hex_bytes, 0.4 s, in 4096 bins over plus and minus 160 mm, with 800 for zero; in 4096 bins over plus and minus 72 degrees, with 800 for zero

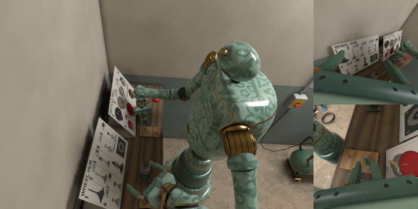R 7 1102 761, 20 76 -62, -95 -1 -33, 25. L 2 743 275, -67 44 59, 66 -1 75, 110. Base. Camera 1177, 6 76 64, 100 -8 0

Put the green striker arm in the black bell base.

7C97F98F4800800800C5E800800800800800800000800800800
